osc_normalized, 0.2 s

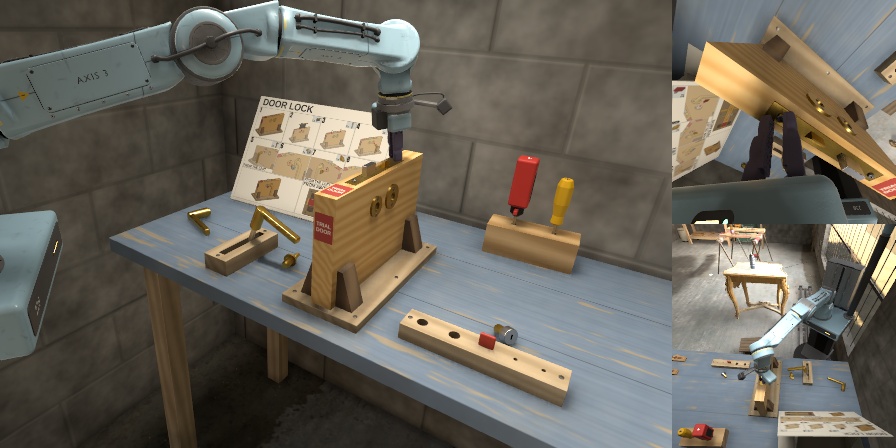R 803 68 241, 16 2 -99, -12 -99 -4, 12. Base. Camera 353 -684 486, 36 83 -42, 92 -38 5

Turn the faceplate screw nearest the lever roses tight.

[0.000, 0.000, 0.000, 0.000, 0.000, 0.000, 0.39, 0.000, 0.000, 0.000]
